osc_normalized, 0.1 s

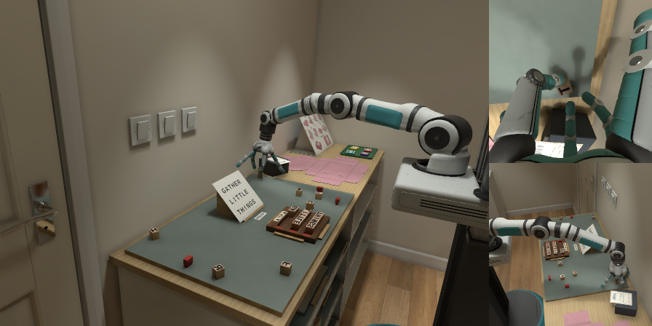R 793 -252 63, 14 6 -99, 59 -80 4, 42, tips 0 -29 147, 113 -37 129, 17 23 147, -17 24 147, -111 -36 131. Base. Camera 133 1141 566, 45 -84 -30, -88 -48 3

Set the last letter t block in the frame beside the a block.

[0.001, 0.001, -0.014, 0.000, 0.000, 0.000, 0.49, 0.000, 0.008, 0.000, 0.000, 0.000, 0.000, -0.011, -0.012, 0.000, 0.006, -0.012, -0.002, 0.000, 0.000, 0.000, 0.000, 0.000, 0.000]
